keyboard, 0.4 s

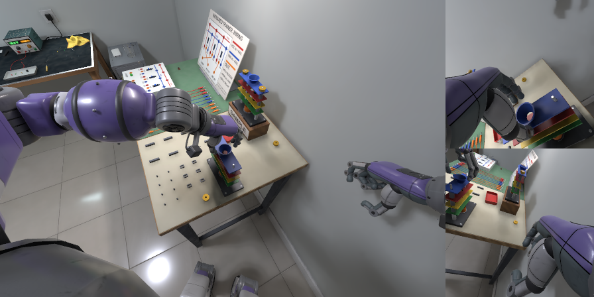R 321 404 153, -17 98 -2, -16 0 99, 30, tips 16 16 107, 16 78 108, 6 44 74, -10 40 66. L 6 422 307, 1 100 9, -88 5 -47, 52, tips 15 -13 124, 24 -80 126, 6 -80 125, -10 -41 66. Base. Camera 606, 0 82 58, 100 0 0

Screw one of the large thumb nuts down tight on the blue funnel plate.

L> a60 r12 w23 k1 q4 x14 thumb -1 -8 0 index 0 8 0 middle 0 7 0
